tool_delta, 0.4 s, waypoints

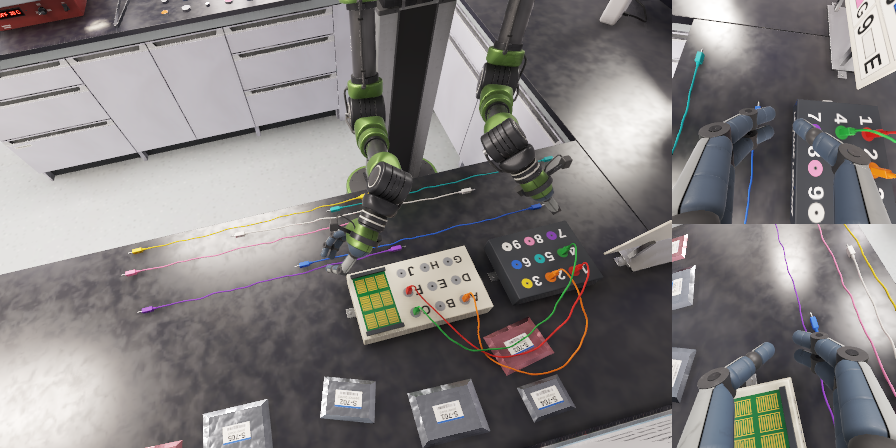R -61 790 372, -64 76 -12, -9 8 99, 20, tips 0 -19 145, 12 18 147, -12 18 147. L 487 788 524, 63 77 11, 22 -4 -98, 20, tips 0 19 145, 12 -18 146, -12 -18 146. Base. Camera 920, -5 86 51, 100 6 0

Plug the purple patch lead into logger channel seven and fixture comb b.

R545535602501536452501i500499500m500501500 L461472536500538542499t500499499i500501500m500500500 B500498500
